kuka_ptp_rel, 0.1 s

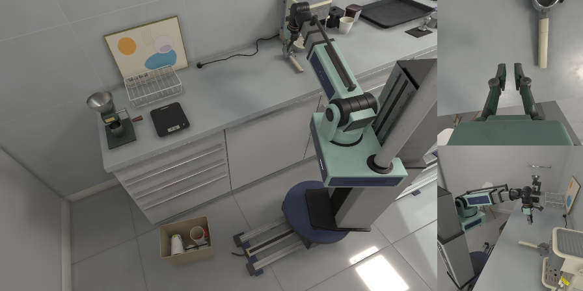R joints 74 108 50 50 4 -94 4, 228 -561 1064, 14 -21 -97, -97 -22 -9, 15. Torso joints 622. Base. Camera 460 754 1815, 11 -64 -76, -99 -6 -10

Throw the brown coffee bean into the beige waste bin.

PTP_REL {A1 2.08, A2 -0.94, A3 3.5, A4 3.5, A5 -0.04, A6 1.00, A7 0.01}
